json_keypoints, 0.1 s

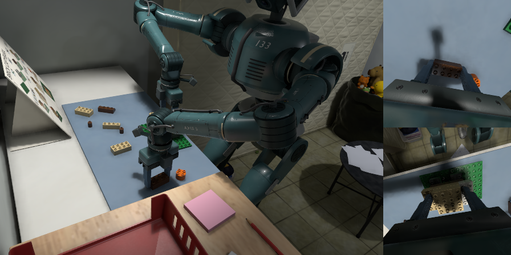R 331 -122 92, -1 -1 -100, 1 100 -1, 75. L 481 103 27, 0 -1 -100, -99 -17 0, 62. Base. Camera 795 682 659, -49 -68 -55, -85 52 11
{"right": {"points": [332.6, -120.9, 212.3, 330.4, -169.7, 92.7, 331.4, -74.2, 91.9]}, "left": {"points": [480.8, 104.0, 147.1, 440.1, 95.8, 27.2, 521.4, 109.7, 27.0]}, "base": [0.0, 0.0, 0.000]}

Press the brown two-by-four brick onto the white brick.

{"right": {"points": [333.9, -121.5, 226.3, 332.1, -170.3, 106.7, 332.3, -74.8, 105.9]}, "left": {"points": [479.7, 101.5, 161.1, 443.7, 94.1, 41.2, 515.5, 106.4, 41.0]}}
